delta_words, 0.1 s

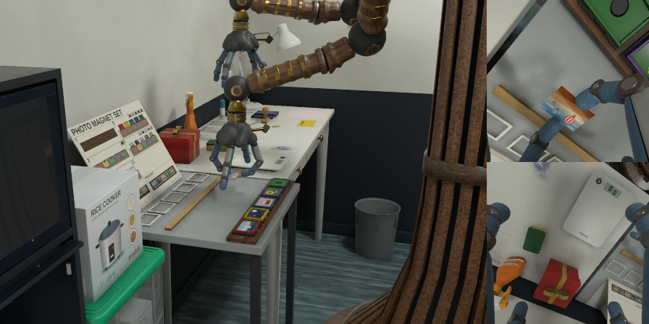R -10 329 2039, 0 100 0, -53 0 -85, 195, tips 0 -110 179, 109 0 179, 0 109 179, -109 0 179. L -24 581 1683, -1 100 1, 96 1 -27, 35, tips 0 27 163, 137 0 165, 0 -28 162, -138 0 164. Base. Camera 631, 0 30 95, 100 0 0

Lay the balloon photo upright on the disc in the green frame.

R left 1 tipaway 0 L right 56 down 1 away 3 tipright 1 close 1t500499500i500500500m500501500r502500501 B500500500
